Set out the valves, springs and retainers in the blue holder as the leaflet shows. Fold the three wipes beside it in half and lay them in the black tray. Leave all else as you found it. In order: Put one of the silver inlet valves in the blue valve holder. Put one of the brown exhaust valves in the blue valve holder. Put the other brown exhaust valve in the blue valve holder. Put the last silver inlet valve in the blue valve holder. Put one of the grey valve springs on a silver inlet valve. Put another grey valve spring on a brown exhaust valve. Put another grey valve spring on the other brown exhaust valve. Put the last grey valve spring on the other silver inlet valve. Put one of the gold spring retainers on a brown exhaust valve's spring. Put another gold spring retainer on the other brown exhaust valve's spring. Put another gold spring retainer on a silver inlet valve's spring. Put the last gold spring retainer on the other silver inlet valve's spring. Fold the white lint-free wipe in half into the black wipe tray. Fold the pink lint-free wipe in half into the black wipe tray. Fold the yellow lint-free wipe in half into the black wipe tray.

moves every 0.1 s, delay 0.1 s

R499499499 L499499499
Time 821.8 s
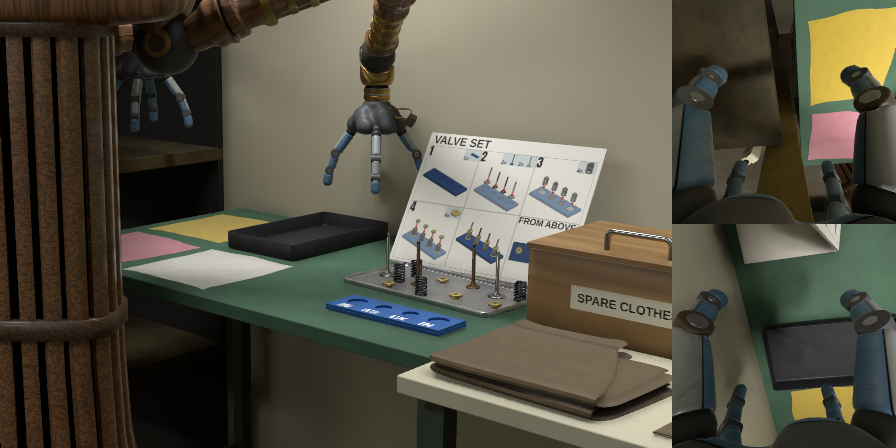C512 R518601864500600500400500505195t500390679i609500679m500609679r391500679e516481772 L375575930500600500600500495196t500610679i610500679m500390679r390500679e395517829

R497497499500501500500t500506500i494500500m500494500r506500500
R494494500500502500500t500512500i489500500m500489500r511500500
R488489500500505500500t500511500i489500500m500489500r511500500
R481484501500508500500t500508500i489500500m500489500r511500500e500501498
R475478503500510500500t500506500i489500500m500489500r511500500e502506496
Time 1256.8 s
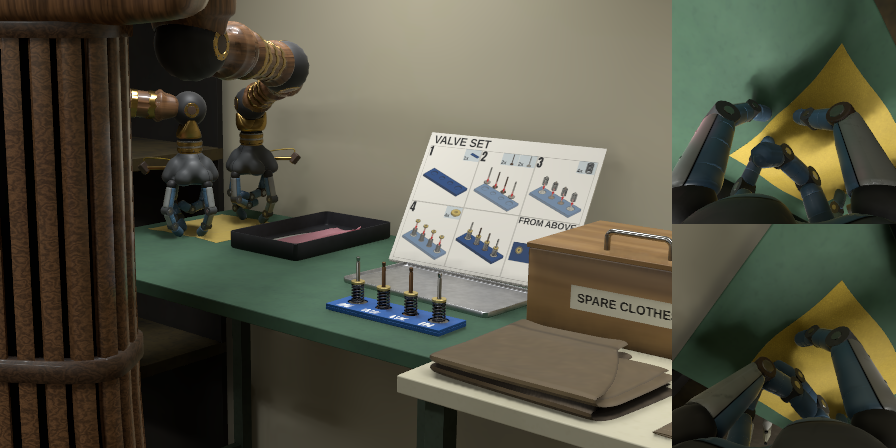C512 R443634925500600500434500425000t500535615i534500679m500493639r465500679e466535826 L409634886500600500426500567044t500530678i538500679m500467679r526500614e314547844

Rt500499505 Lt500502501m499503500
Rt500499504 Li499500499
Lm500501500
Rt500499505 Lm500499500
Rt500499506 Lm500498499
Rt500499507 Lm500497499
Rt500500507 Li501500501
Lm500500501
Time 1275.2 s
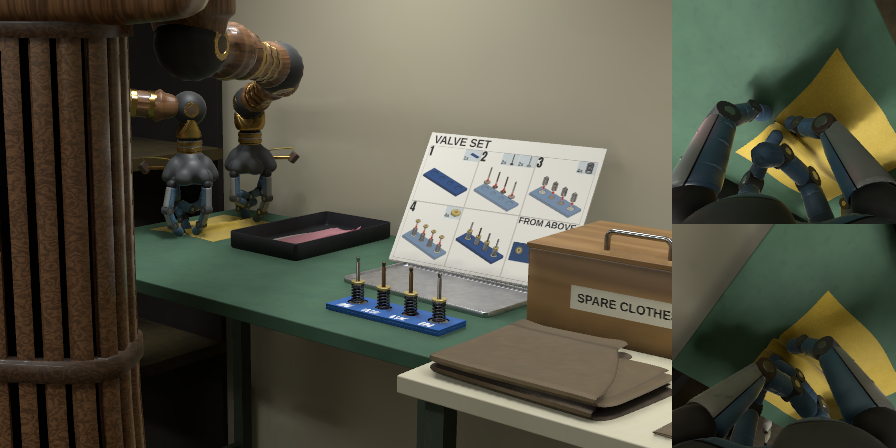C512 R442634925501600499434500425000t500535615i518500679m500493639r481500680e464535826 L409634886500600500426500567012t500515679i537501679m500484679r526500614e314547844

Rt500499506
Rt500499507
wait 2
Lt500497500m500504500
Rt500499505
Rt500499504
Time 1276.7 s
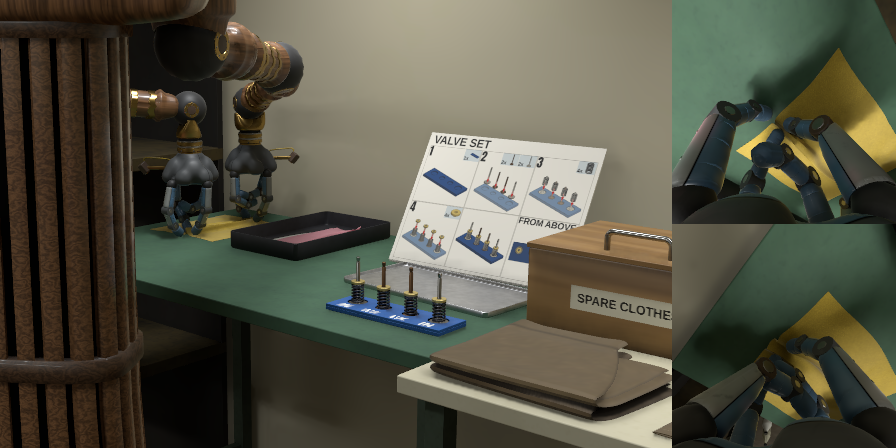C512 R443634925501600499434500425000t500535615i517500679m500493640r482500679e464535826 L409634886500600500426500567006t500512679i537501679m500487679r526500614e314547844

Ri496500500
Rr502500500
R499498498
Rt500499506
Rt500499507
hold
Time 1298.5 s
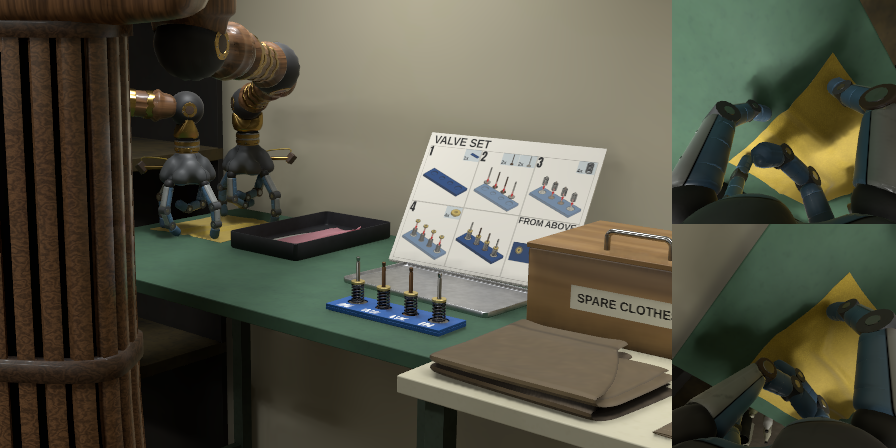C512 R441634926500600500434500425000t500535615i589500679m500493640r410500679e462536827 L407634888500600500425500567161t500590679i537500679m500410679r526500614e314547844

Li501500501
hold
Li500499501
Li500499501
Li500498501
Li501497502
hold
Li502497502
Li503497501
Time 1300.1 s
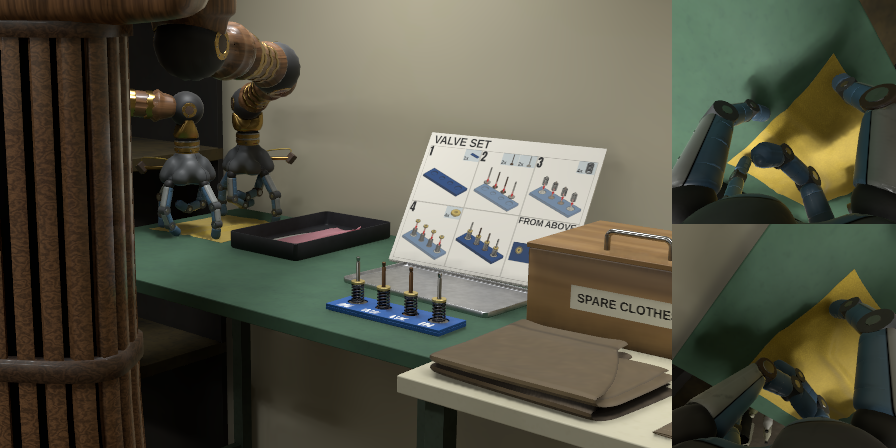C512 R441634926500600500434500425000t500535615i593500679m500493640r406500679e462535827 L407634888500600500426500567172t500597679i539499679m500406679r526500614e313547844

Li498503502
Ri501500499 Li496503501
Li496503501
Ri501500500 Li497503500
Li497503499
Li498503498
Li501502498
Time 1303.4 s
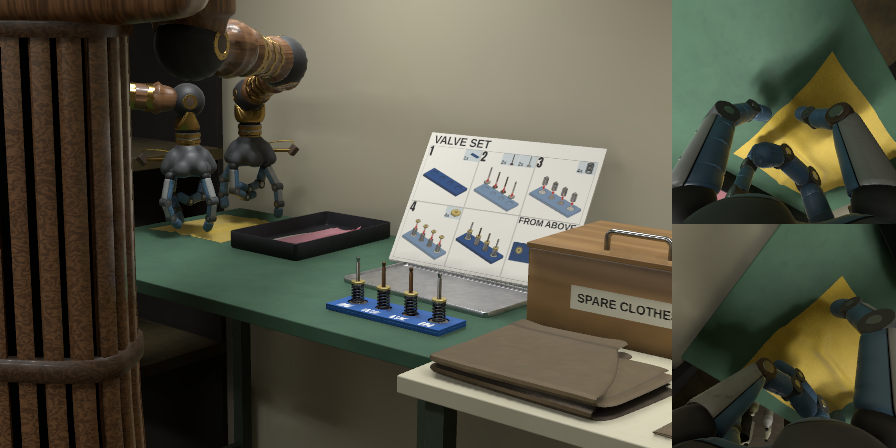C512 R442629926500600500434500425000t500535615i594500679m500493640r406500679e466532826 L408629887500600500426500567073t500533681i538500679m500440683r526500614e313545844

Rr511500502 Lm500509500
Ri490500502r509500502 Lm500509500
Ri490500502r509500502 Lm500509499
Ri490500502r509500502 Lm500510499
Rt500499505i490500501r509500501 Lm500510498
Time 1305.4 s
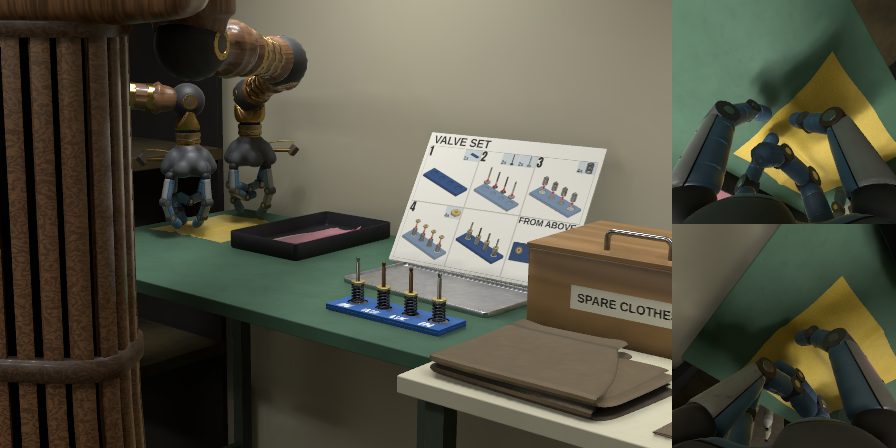C512 R442629926500600500434500425000t500535615i532500681m500493640r465500682e466532826 L408629887500600500426500567027t500523679i538500679m500477679r526500614e313545844

Rt500499507r509500498
hold
hold
Ri499500500
Rt500499505
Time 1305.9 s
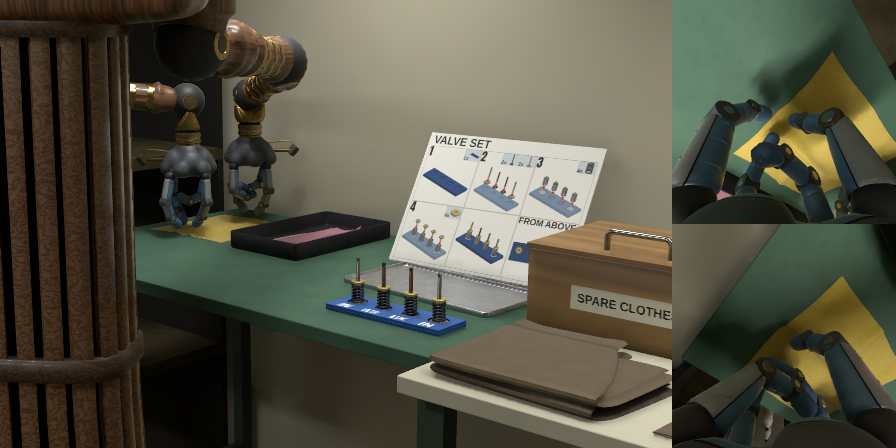C512 R442629926500600500434500425000t500535615i525500679m500493640r475500679e466532826 L408629887500600500426500567026t500522679i538500679m500477679r526500614e313545844

Rt500499504
hold
Rt500499505
Rt500499506
Rt500499507i498500500r503500500
hold
Ri498500500
hold
Rt500499505
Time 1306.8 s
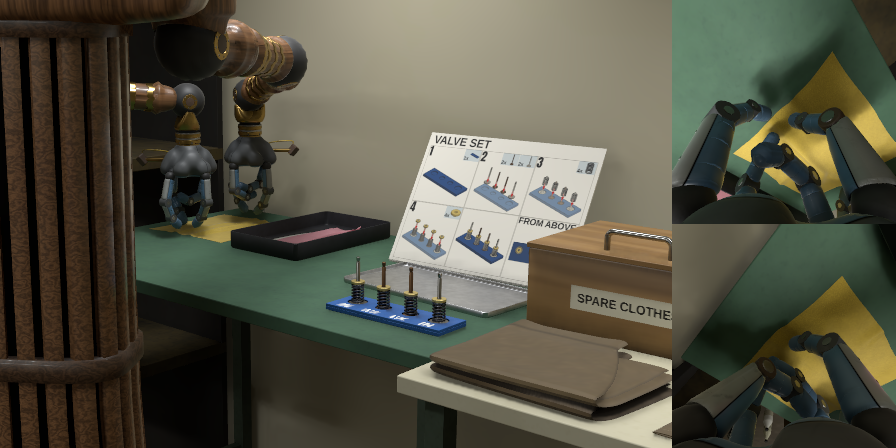C512 R442629926500600500434500425000t500535615i523500679m500493640r478500679e466532826 L408629887500600500426500567026t500522679i538500679m500477679r526500614e313545844

Rt500499504
hold
Rt500499505
Rt500499506
Rt500500507
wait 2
R500502497t500499507 L500502499
R501505497t500498505 L501505499
R501507497500500499500t500498504 L501507499
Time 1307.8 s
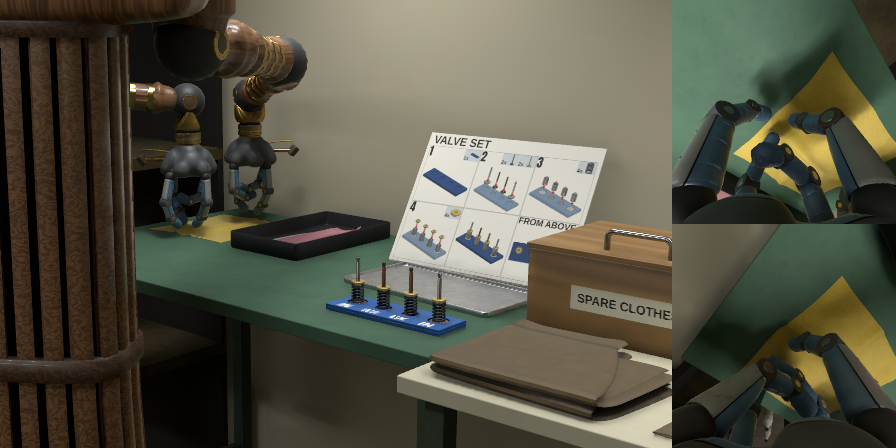C512 R442630926500600500434500425000t500535615i523500679m500493640r478500679e466533826 L408630887500600500426500567026t500522679i538500679m500477679r526500614e314546844

R500507497 L501507499500500499500e504504499
R500505497t500499505 L500505499e504501500
R500502498t500500506 L499502499
R499500498t500500507 L499501499500500500500
R499501498 L499501499
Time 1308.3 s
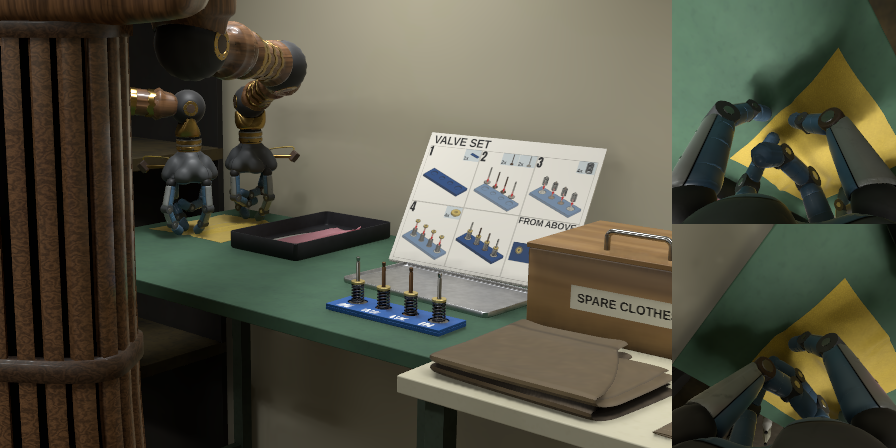C512 R443633925501600500434500425000t500535615i523500679m500493639r478500679e465535826 L409633887501600500426501567026t500522679i538500679m500477679r526500614e314546844

Rt500499507 L499501499
R499500498
Rt500499505 L499500499
Rt500499504
hold
Rt500499505
Rt500499506
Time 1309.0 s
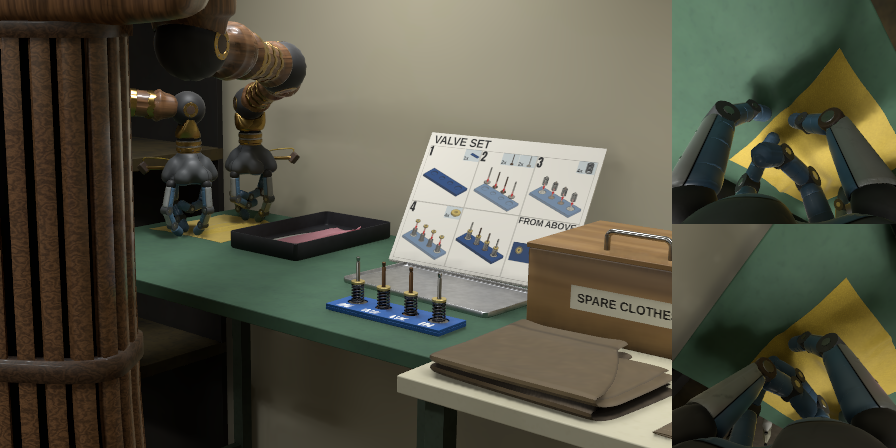C512 R443634925501600500434500425000t500535615i523500679m500493639r478500679e465535826 L409634887501600500426501567025t500522679i538500679m500477679r526500614e314546844

Rt500499507
hold
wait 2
Rt500499505 Lt500495500m500506500
Rt500499504
Lm500505500
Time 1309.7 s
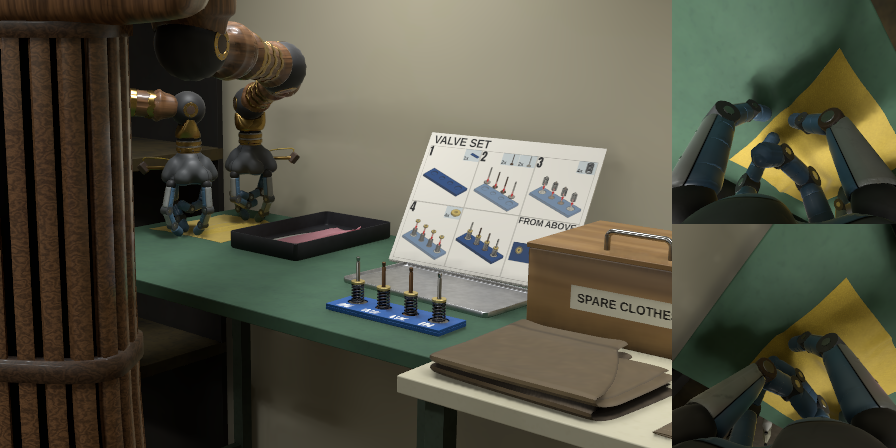C512 R443634925501600500434500425000t500535615i523500679m500493640r478500679e465535826 L409634887501600500426501567022t500520679i538500679m500479679r526500614e314546844

Rt500499505
Rt500499506
Rt500500507
hold
hold
Rt500499507
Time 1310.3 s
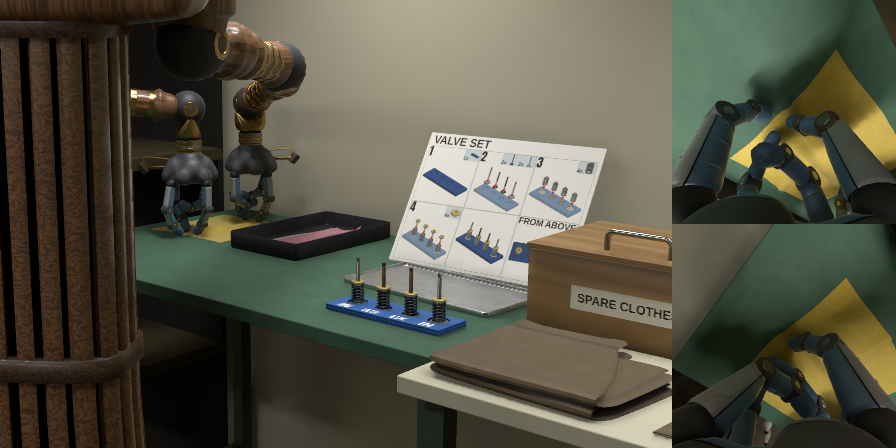C512 R443634925501600500434500425000t500535615i523500679m500493640r478500679e465535826 L409634887501600499426501567018t500518679i538500679m500480680r526500614e314547844

Rt500498505
Rt500498504
hold
Rt500499505i495500500r504500500
Rt500499506
Rt500500507r504500500
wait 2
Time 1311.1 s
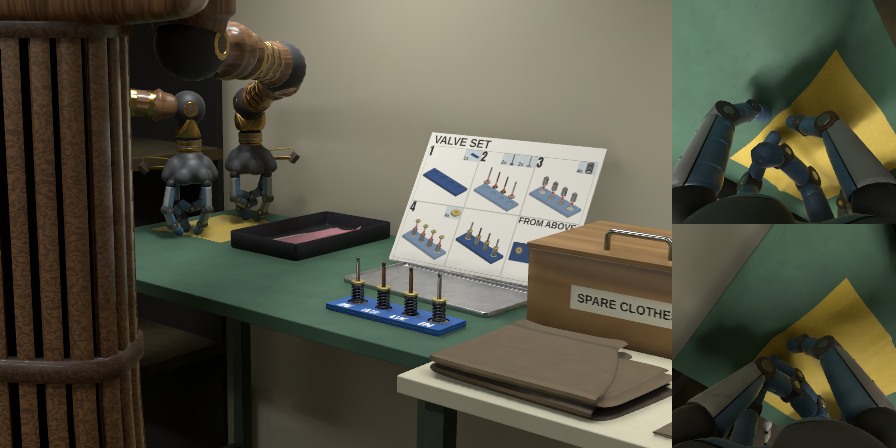C512 R443634925501600500434500425000t500535615i518500679m500493639r482500679e465535826 L409634887501600499426501567018t500518679i538500679m500481680r526500614e314547844

Rt500499507
Rt500499505
Rt500498504
hold
Rt500499505
Rt500499506
Rt500500507
hold
Lt500497500m500505499
Rt500499507
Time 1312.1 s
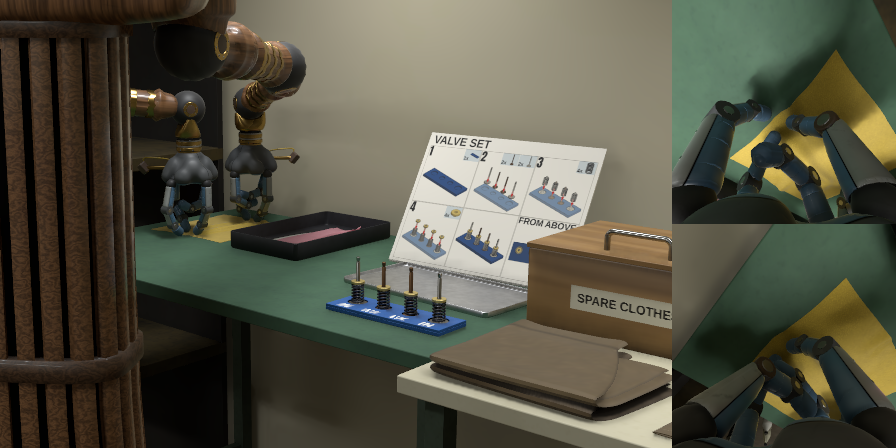C512 R443634925501600500434500425000t500535615i518500679m500493639r482500679e465535826 L409634887501600499426501567018t500518679i538500679m500481680r526500614e314547844

Rt500499505
Rt500498504
hold
Rt500499505
Rt500499506
Rt500500507
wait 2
Rt500499507i497500500r503500500
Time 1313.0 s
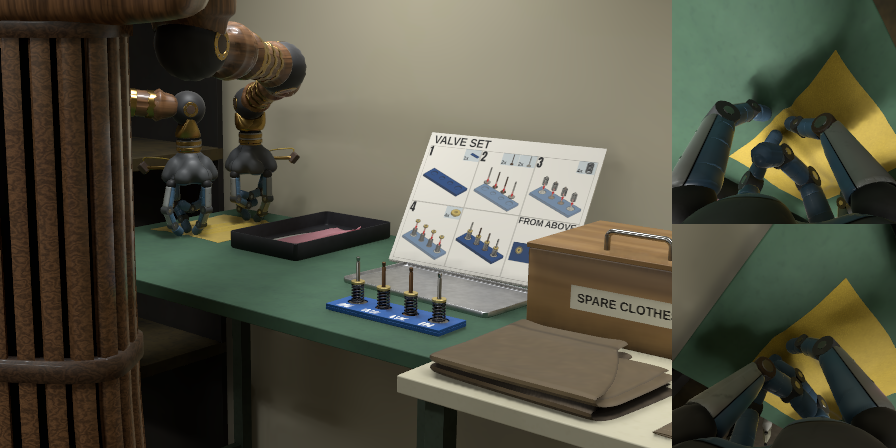C512 R443634925501600500434500425000t500535615i518500679m500493639r482500679e465535826 L409634887501600499426501567012t500515679i538500679m500483680r526500614e314547844

Rt500498505
Rt500498504
hold
Rt500499505
Rt500500506
Rt500500507
hold
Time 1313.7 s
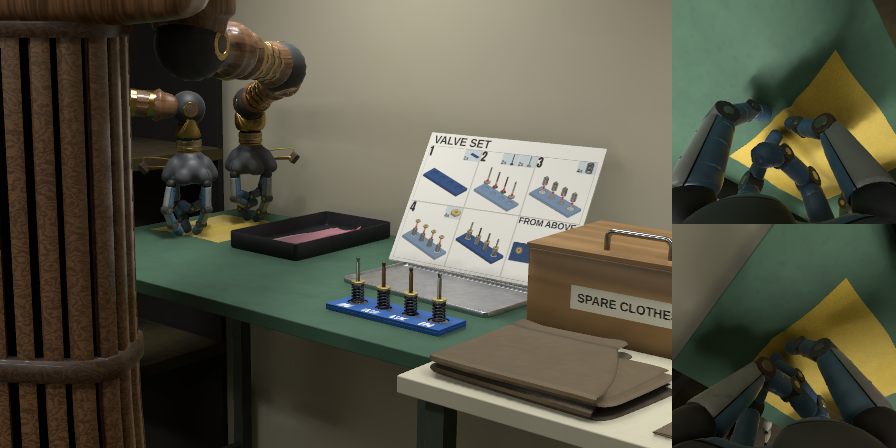C512 R443634925501600500434500425000t500535615i515500679m500493639r485500679e465535826 L409634887501600500426501567012t500515679i538500679m500484680r526500614e314547844

Rt500499507
hold
Rt500499505
Rt500499504
L499500500
R500497498t500499505 L499499500
R500495498t500499506 L499497499
R501494496 L500496498
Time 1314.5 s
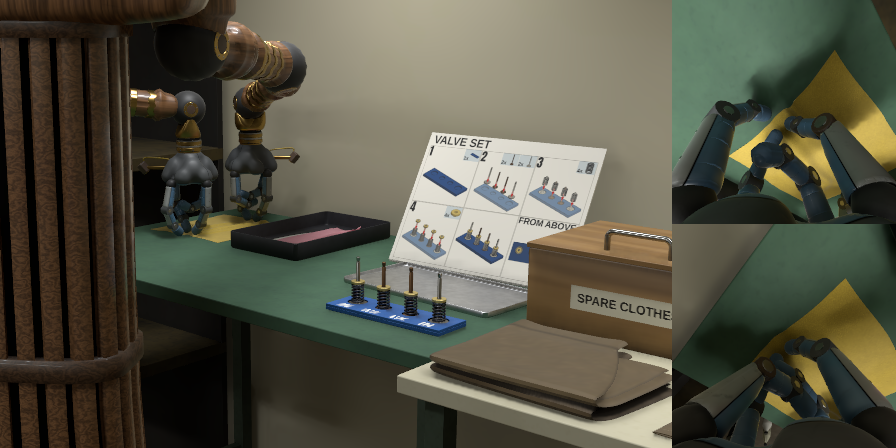C512 R443633925501600500434500425000t500535614i515500679m500493639r485500679e465535826 L409634887501600500426501567010t500515679i538500679m501485679r526500614e314546844

R503495494t500500507 L501496498
R503497494e497499502 L502497498
R503498494 L502498498
Rt500499505
Rt500498504
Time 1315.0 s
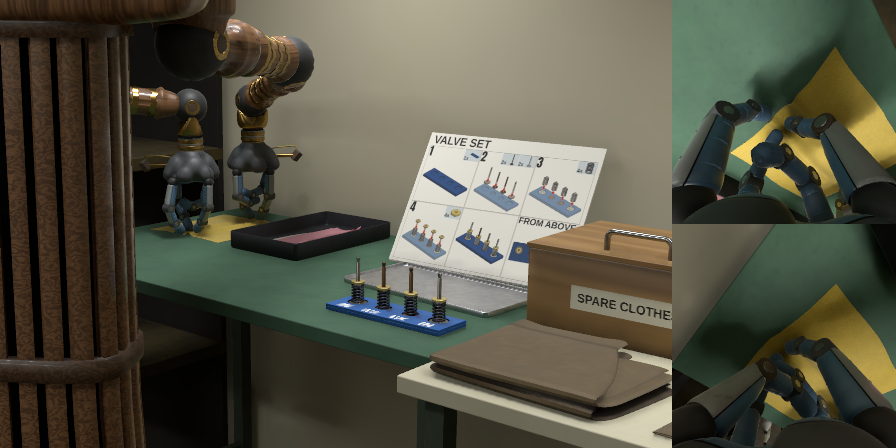C512 R445632923501600500433501425000t500535615i515500679m500493639r485500679e469532825 L410632886501600500426501567010t500515679i538500679m501485679r526500614e315546844

L499499498
Rt500499505
R499499498t500500506 L499499499t500508500m499494501
Rt500500507
Lt500509500m500494500
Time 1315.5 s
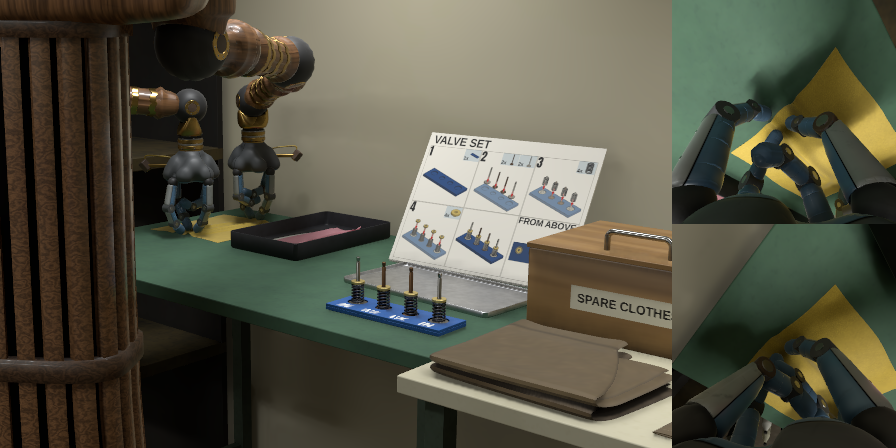C512 R445632923501600500434500425000t500535615i515500679m500493639r485500679e469532825 L410632886501600500426501567019t500520679i538500679m500482679r526500614e315546844

Lt500509500m500494500
Lt500510500m500494500
Rt500499505 Lm500494500
Rt500499504 Lm500494500
Lm500494500
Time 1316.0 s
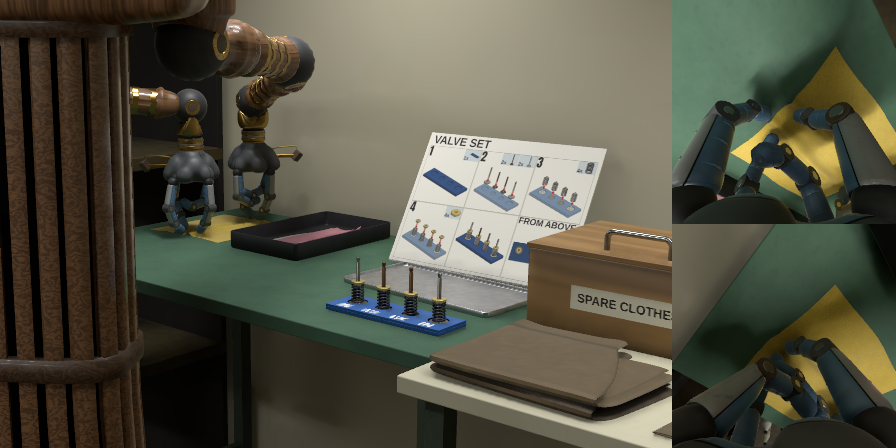C512 R445632923501600500434500425000t500535615i515500679m500493639r485500679e469532825 L410632886501600500426501567038t500532679i538500679m500474679r526500614e315546844

Rt500499505 Lm500494500
Rt500499506
Rt500500507
hold
hold
Ri506500500r494500500
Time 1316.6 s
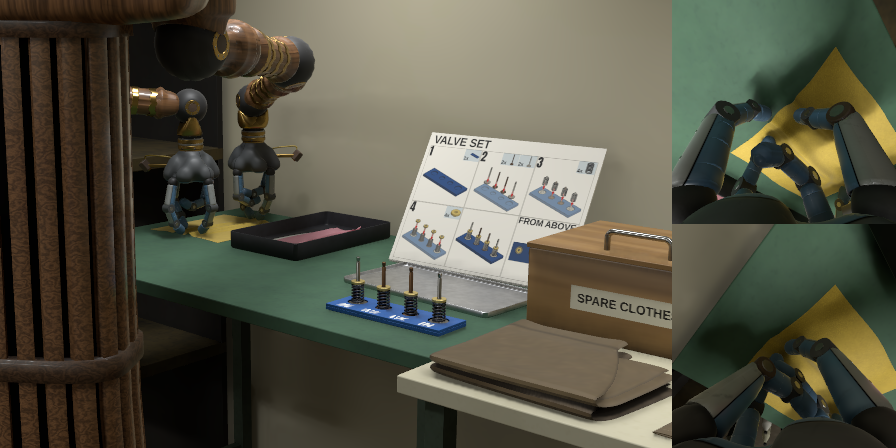C512 R445632923501600500434500425000t500535615i515500679m500493639r485500679e469532825 L410632886501600500426501567045t500532679i538500679m500468679r526500614e315546844

Rt500499504
Ri506500500r494500500
Ri506500500r494500500
Rt500499505i506500500r494500500
Rt500499506i506500500r494500500
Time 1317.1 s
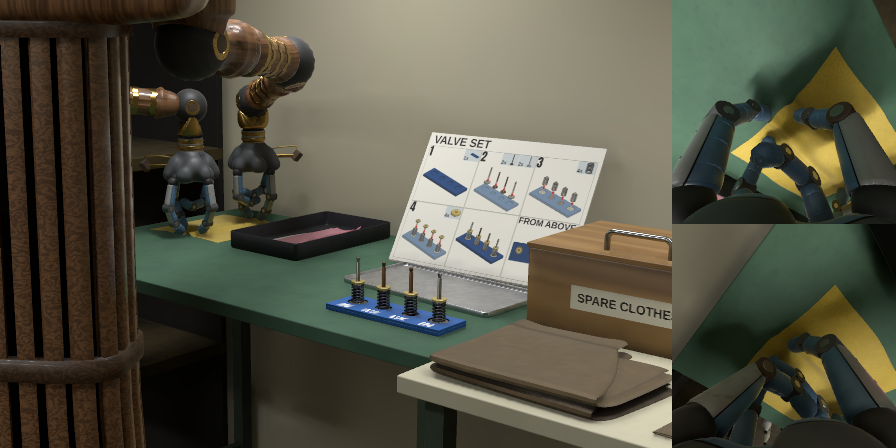C512 R445632923501600500434500425000t500535615i521500679m500493639r479500679e469532825 L410632886501600500426501567045t500532679i538500679m500468679r526500614e315546844

Rt500499507i506500500r494500500
Rt500500507i506500500r494500500
Ri506500500r494500500
hold
Rt500499504
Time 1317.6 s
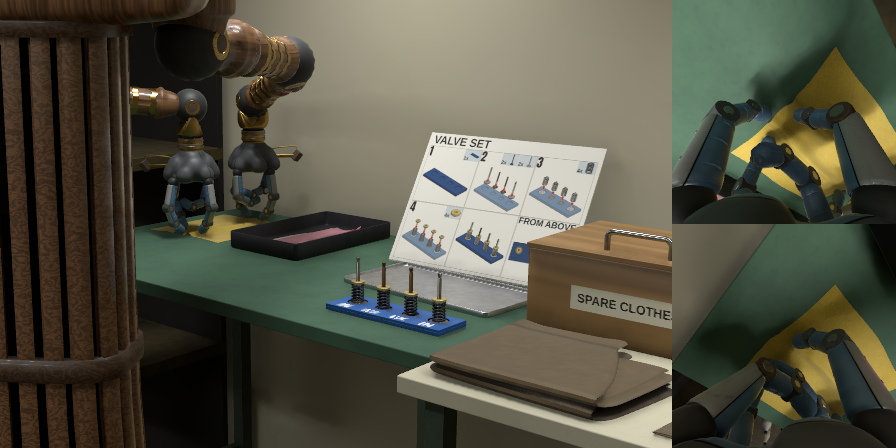C512 R445632923501600500434500425000t500535615i531500679m500493639r469500679e469532825 L410632886501600500426501567045t500532679i538500679m500468679r526500614e315546844

hold
hold
Rt500499505
R499500498t500499506 L499500499
R499501498t500499507 L499501499
R499501499t500500507 L499502499
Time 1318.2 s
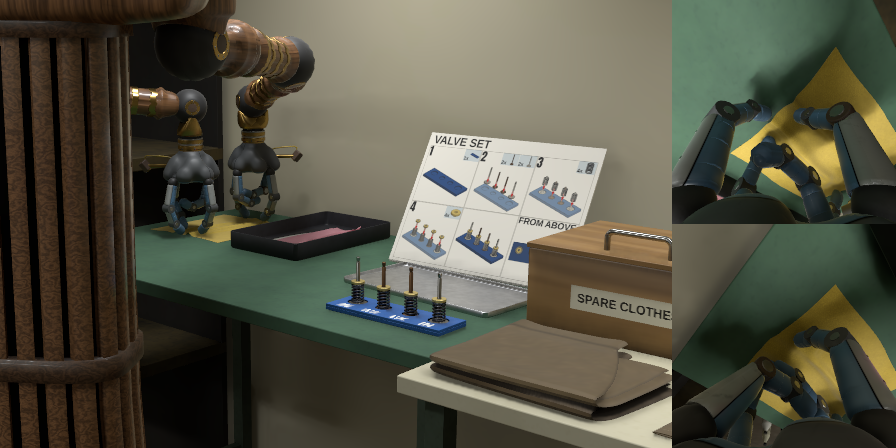C512 R445633923501600500434500425000t500535615i532500679m500493639r468500679e469533825 L410633886501600500426501567045t500532679i538500679m500468679r526500614e315546844

R499501499
R499501498 L499501499
R500501498t500499505 L500501499
R500501498t500498504
L499500498
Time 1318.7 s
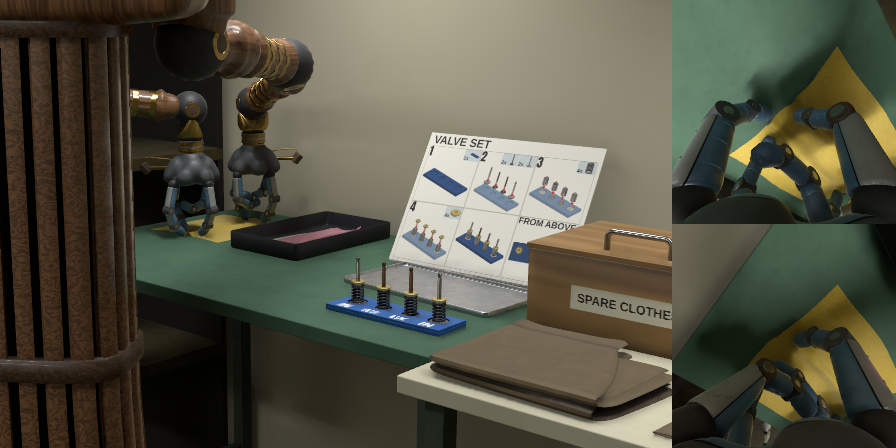C512 R445634923501600500434500425000t500535615i532500679m500493639r468500679e469534825 L410634886501600500426501567046t500533679i538500679m500468679r526500614e315547844

Rt500499505
Rt500500506 L499500499
Rt500500507 Lt500499500
Lt500493500m501505500
Lt500495500m501506500
Lt500490499
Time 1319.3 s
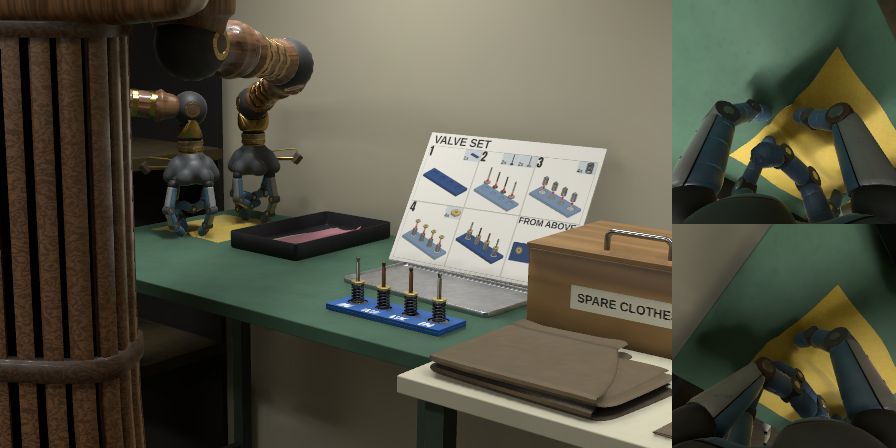C512 R445634923501600500434500425000t500535615i532500679m500493639r468500679e469534825 L410634886501600500425500567038t500528679i538500679m500470679r526500614e315547844

Rt500499505 Lt500491499m500507500
Rt500499504 Lt500498500m499507499
Lt500504501m499507498
Rt500499505
Rt500499506 Lt500504501m499499499
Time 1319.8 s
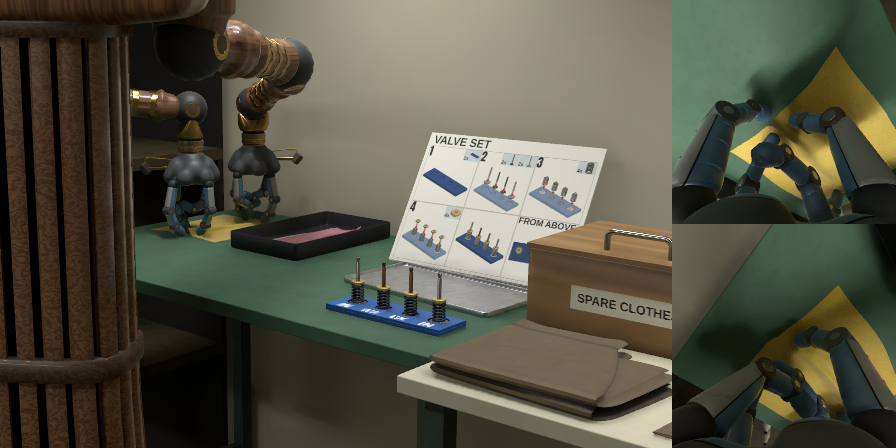C512 R445634923500600500434500425000t500535615i532500679m500493639r467500679e469534825 L410634886501600500426501567026t500523678i537500679m500478678r526500614e315547844

Lm500496500
Rt500500507 Lm500495501
Li499501501
hold
Rt500499505 Li499502501
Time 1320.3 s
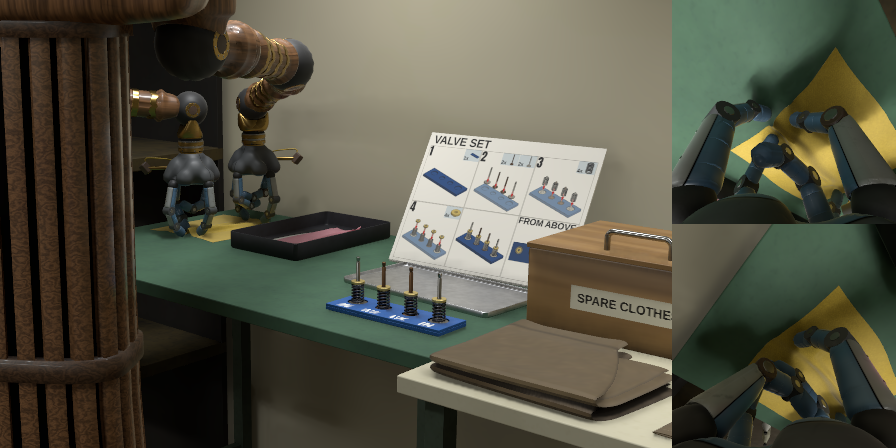C512 R445634923501600500434500425000t500535615i532500679m500493639r468500679e469534825 L410634886500600500426501567032t500525679i537500679m499474679r526500614e315547844

Rt500498504i495500500r505500500
Li500502500m501499500
Rt500499505 Li501503499
Rt500500506 Li502503499
Rt500500507
Li501499500
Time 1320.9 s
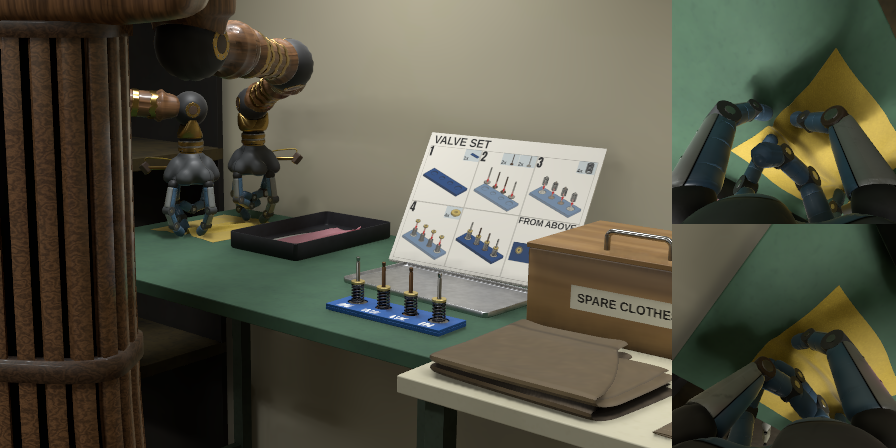C512 R445634923500600500434500425000t500535615i528500679m500492639r471500679e469534825 L410634886500600500425501567033t500525678i537502679m500473679r526500614e315547844

Li500498500
Li499498500
Rt500499505
Rt500499504
hold
Rt500499505
Rt500499506
Rt500500507 Lt500497500m500505500
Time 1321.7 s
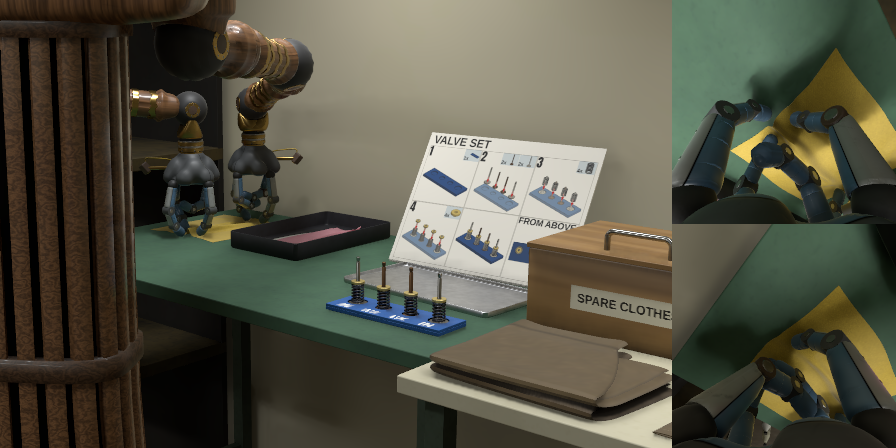C512 R445634923501600500434500425000t500535615i528500679m500493639r472500679e469534825 L410634886500600500425500567033t500525678i537500678m500473679r526500614e315547844

hold
hold
Rt500499507
Rt500499504
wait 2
Rt500499505
Rt500499506
Rt500499507
hold
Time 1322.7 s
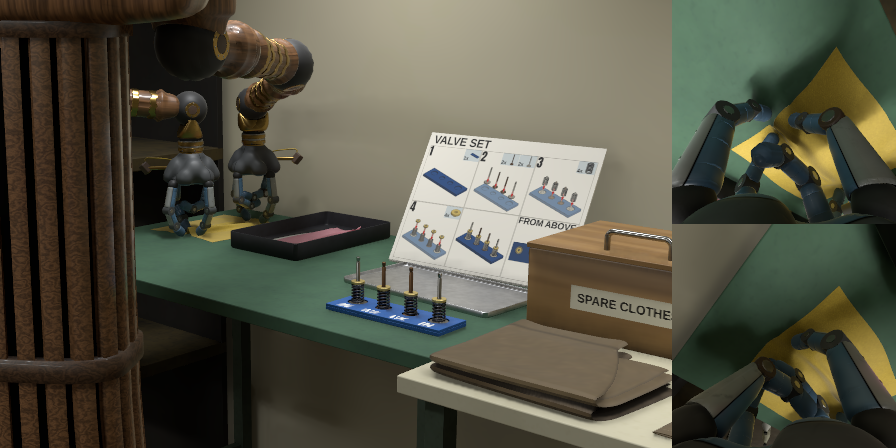C512 R445634923501600500434500425000t500535615i528500679m500493639r472500679e469534825 L410634886501600500426501567027t500522678i537500678m500476679r526500614e315547844

hold
Ri495500500r506500500
Rt500499504
hold
hold
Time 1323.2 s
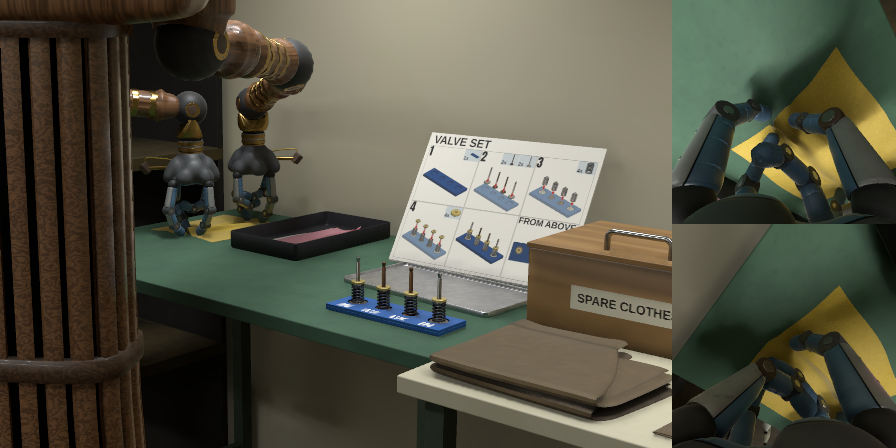C512 R445634923501600500434500425000t500534615i523500679m500493639r476500679e469534825 L410634886501600500426501567027t500522678i537500678m500476679r526500614e315547844

Rt500499505i499500500
Rt500500506
Rt500500507
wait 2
Lt500495501m500506500
Rt500499505
Rt500499504
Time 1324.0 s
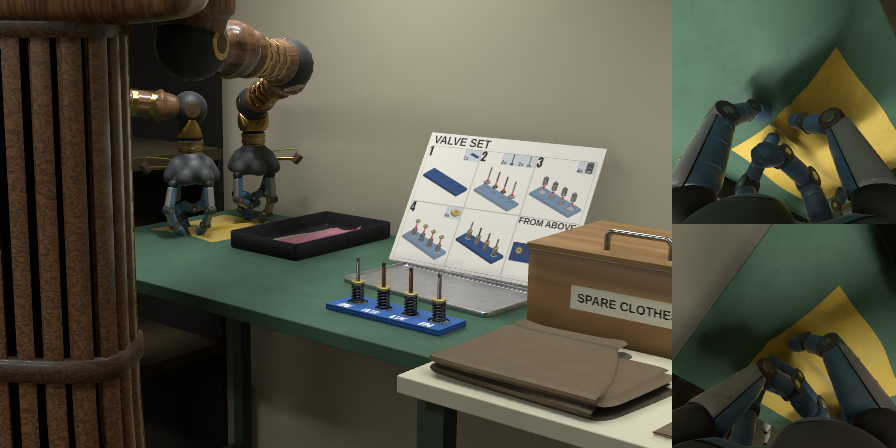C512 R445634923500600500434500425000t500535615i523500679m500493639r477500679e469534825 L410634886501600500426501567026t500522679i537500678m500477679r526500614e315547844

hold
Rt500499505
Rt500499506
hold
Rt500500507
hold
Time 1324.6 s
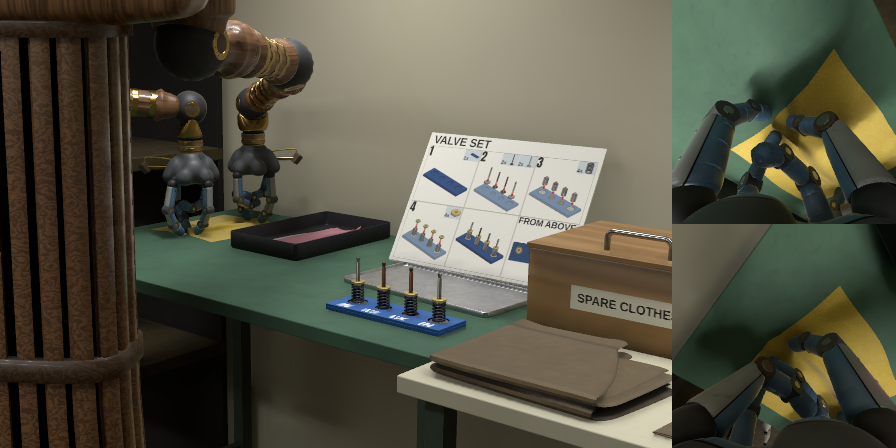C512 R445634923501600500434500425000t500535615i523500679m500493639r478500679e469534825 L409634887500600500425500567017t500518680i537500678m500482679r526500614e315547844

hold
Rt500499505
Rt500498504
hold
R499498498t500499505
R499497498t500500506
R500496499t500500507 L501500497
R500496499
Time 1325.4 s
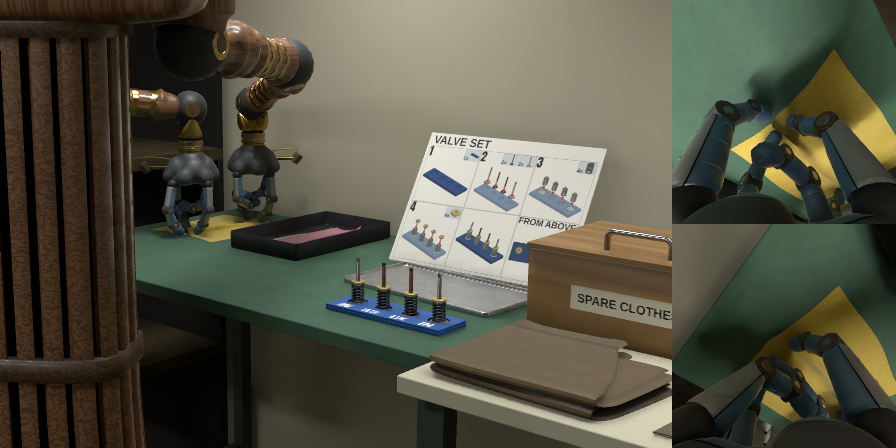C512 R445633923501600500434500425000t500535615i523500679m500493639r478500679e469533825 L410634887500600500425500567017t500518680i537500678m500482679r526500614e315547844

R499496498
R499496498 L501500498500500500500t500499499
R499496499t500499505
R499496499500500501500t500499504
hold
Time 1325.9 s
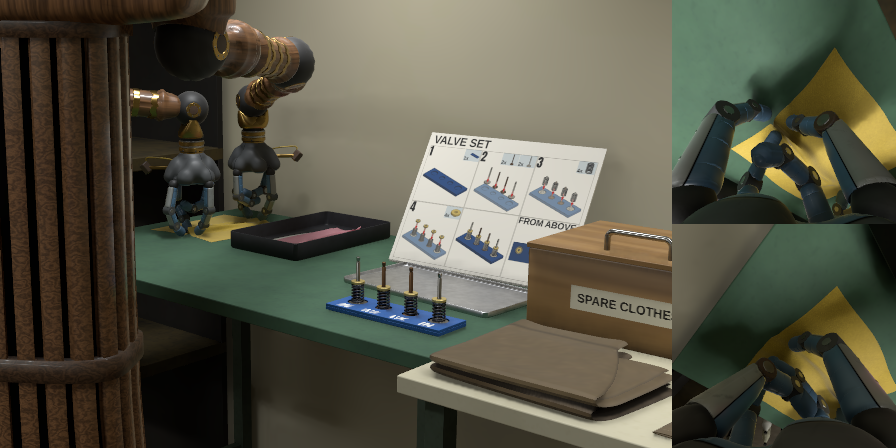C512 R445632923500600500434500425000t500535615i522500679m500493639r478500679e470533825 L410634886500600500425500567016t500518679i537500678m500482679r526500614e315547844

Rt500499505
R499499498t500499506
Rt500499507
Rt500500507 Lt500490499m500506500
hold
Lt500489497m500507498
Rt500499505 Lm499509497
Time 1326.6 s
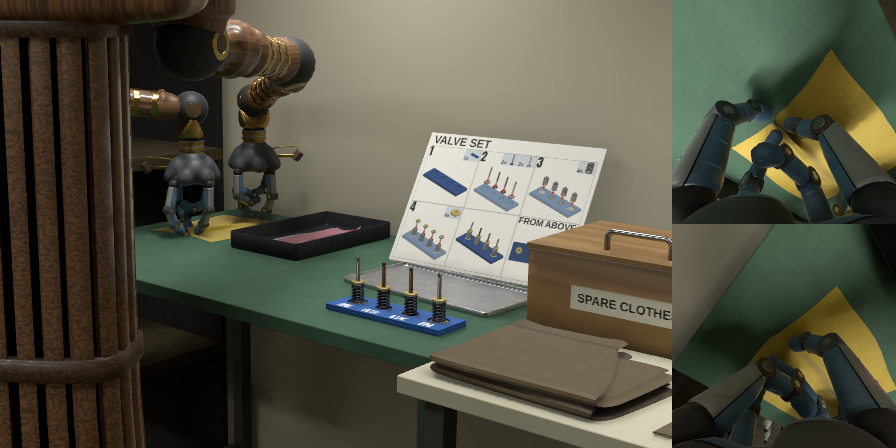C512 R445632923500600500433500425000t500535615i522500679m500493639r478500679e470533825 L410634886500600500425500567006t500511679i537500678m500485680r526500614e315547844

Rt500498504 Lm500510496
Lm500508497
Rt500499505 Lm500510495
Rt500500506 Lm500507496
Rt500500507 Lm500506496
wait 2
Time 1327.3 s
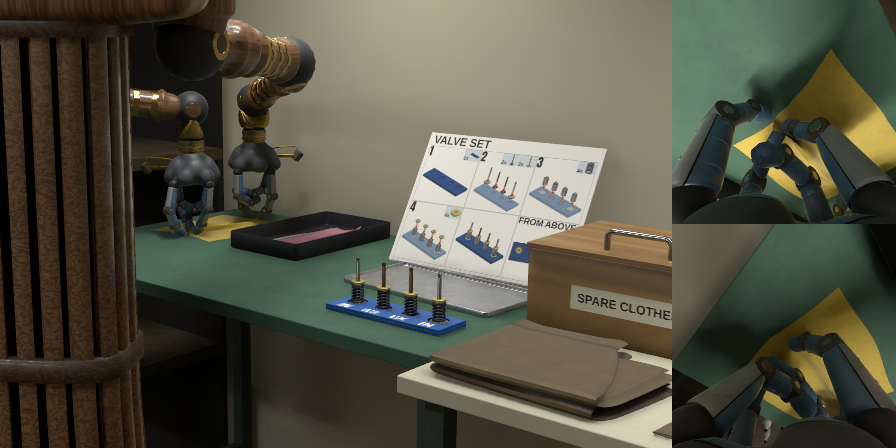C512 R445632923500600500433500425000t500535615i522500679m500493639r478500679e470533825 L410634886500600500425500567000t500508678i537500678m500489679r526500614e315547844

Ri506500500r494500500 Lm500506497
Rt500499505
Rt500499504i506500500r494500500
Ri506500500r493500500
Rt500499505r495500500
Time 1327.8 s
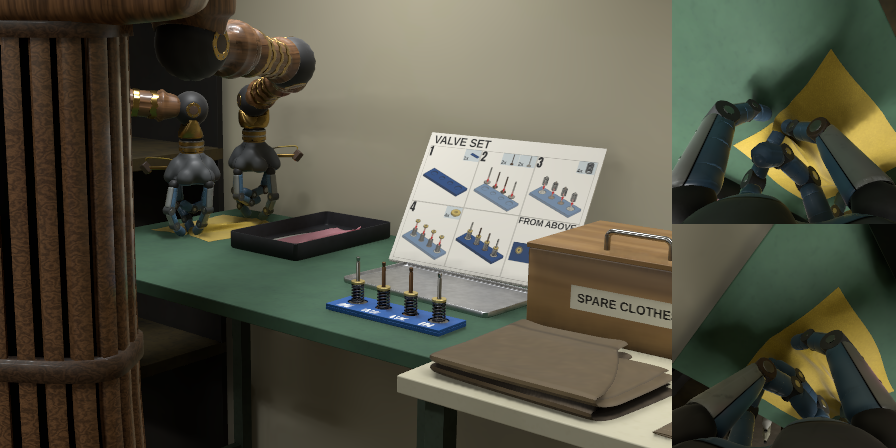C512 R445632923500600500433500425000t500535615i528500679m500493639r472500679e470533825 L410634886500600500425500567000t500508678i537500678m500489679r526500614e315547844

Rt500499506
Rt500499507
Rt500500507
hold
hold
Rt500499505
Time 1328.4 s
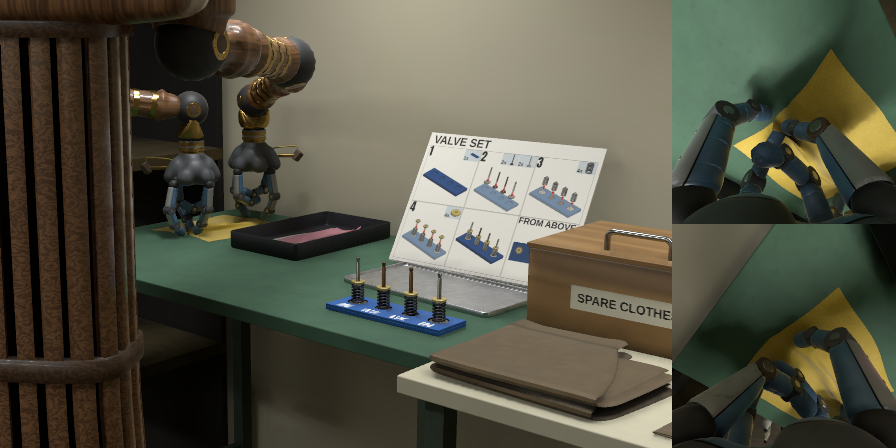C512 R445632923500600500433500425000t500535615i532500679m500493639r468500679e470533825 L410634886500600500425500567000t500508678i537500678m500489679r526500614e315547844

Rt500498504
hold
Rt500499505 L499496499
Rt500500506 L499494499
Rt500500507 L500492499
L500492499
L500491499
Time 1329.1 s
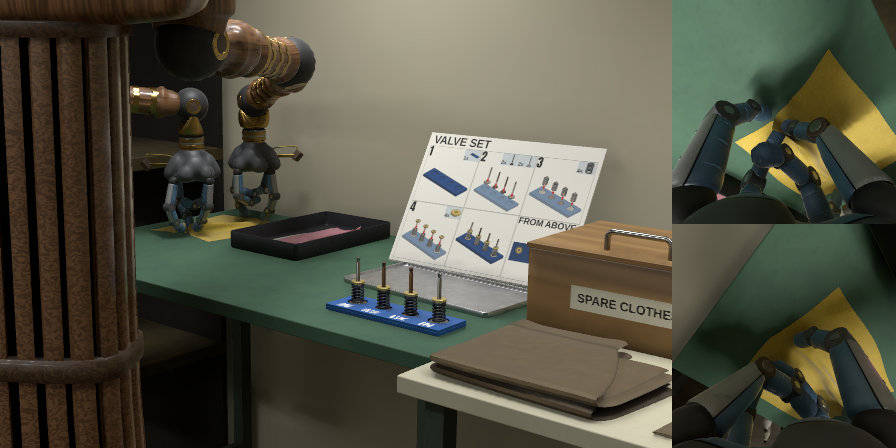C512 R445632923500600500433500425000t500535615i532500679m500493639r468500679e470533825 L410631886500600500425500567000t500508678i537500678m500489679r526500614e315545844

L500491500
Rt500499505 L499491500
Rt500499504 L499492499
L500492499
Rt500499505 L500491499
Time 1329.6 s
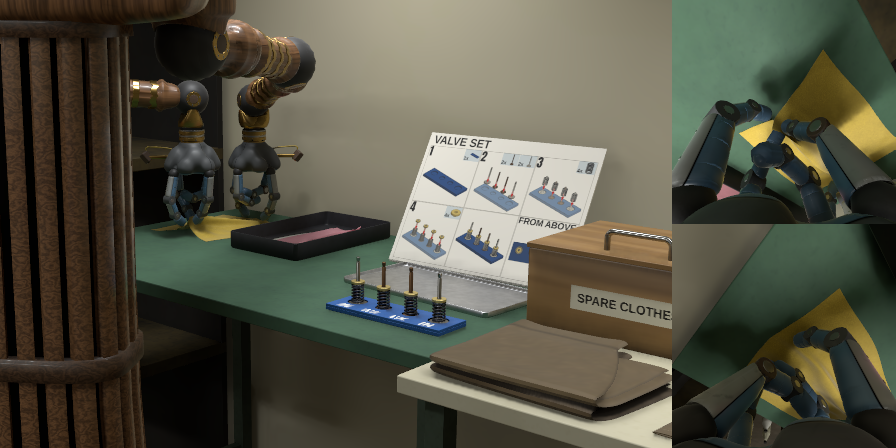C512 R445632923500600500433500425000t500535615i532500679m500493639r468500679e470533825 L411627886500600500425500567000t500508678i537500678m500489679r526500614e315544845

Rt500499506 L500491499
Rt500499507 L500491500
Rt500500507 L499492500e503494501
L499493499
hold
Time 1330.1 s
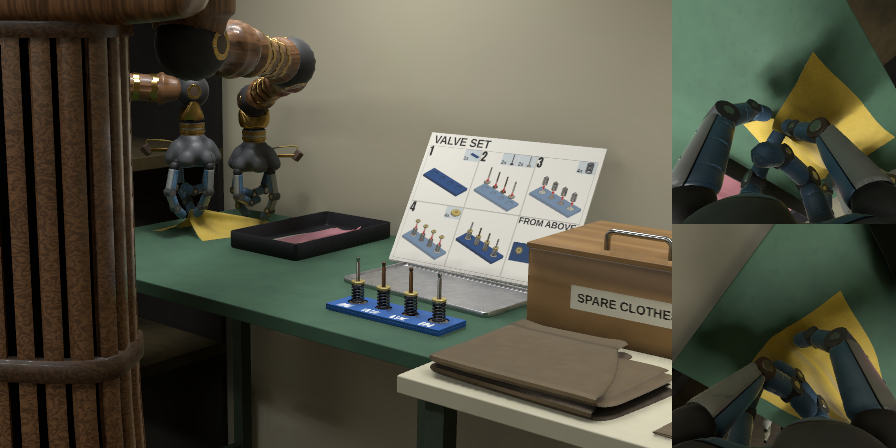C512 R445632923500600500433500425000t500535615i532500679m500493639r468500679e470533825 L411622887500600500425500567000t500508678i537500678m500489679r526500614e315541845

Rt500499505
Rt500498504
hold
Rt500499505
Rt500500506
Rt500500507
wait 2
R499499498
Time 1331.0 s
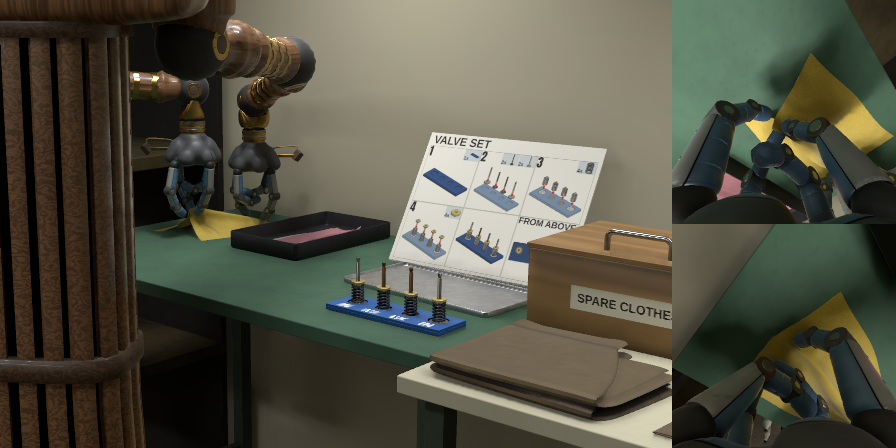C512 R445632923500600500433500425000t500535615i532500679m500493639r468500679e470533825 L411622887500600500425500567000t500508678i537500678m500489679r526500614e315541845

R499500498t500499505
R499501498t500499504
R499502498
R499502498t500499505
R498501498t500499506
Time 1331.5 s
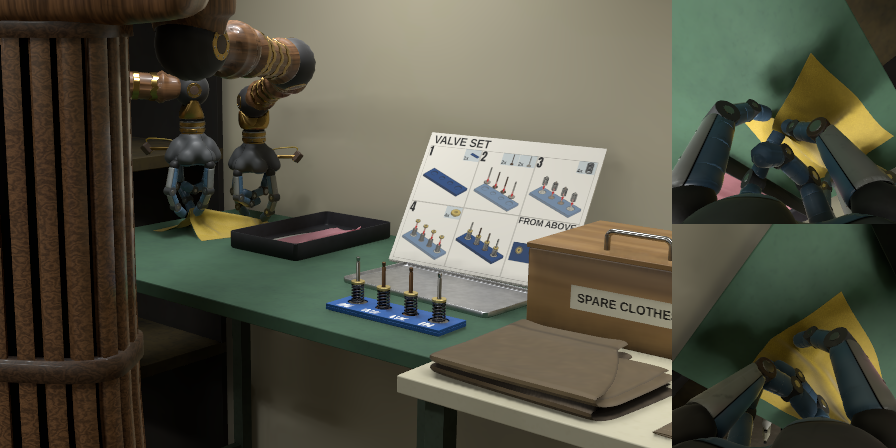C512 R445633923500600500433500425000t500535614i532500679m500493639r468500679e470533825 L411622887500600500425500567000t500508678i537500678m500489679r526500614e315541845

R498501497t500499507
R499501497t500500507
hold
hold
Rt500499505
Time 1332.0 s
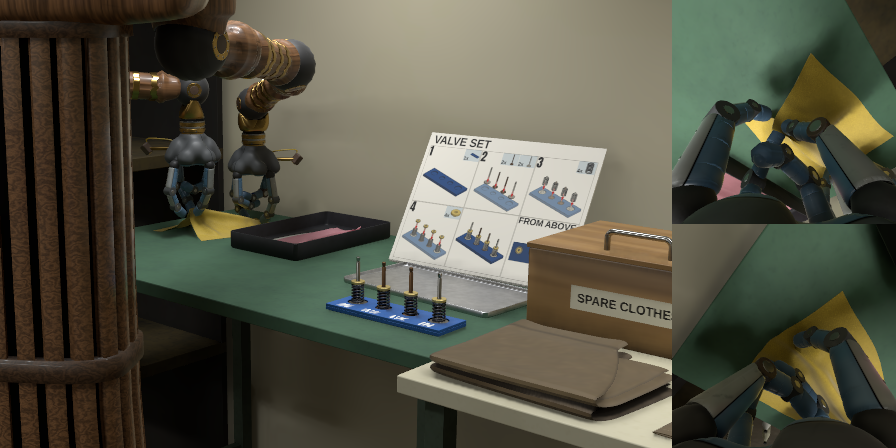C512 R444634923500600500433500425000t500535615i532500679m500493639r468500679e470534825 L411622887500600500425500567000t500508678i537500678m500489679r526500614e315541845

Rt500498504
Ri495500500r505500500
Rt500499505
Rt500500506
Rt500500507
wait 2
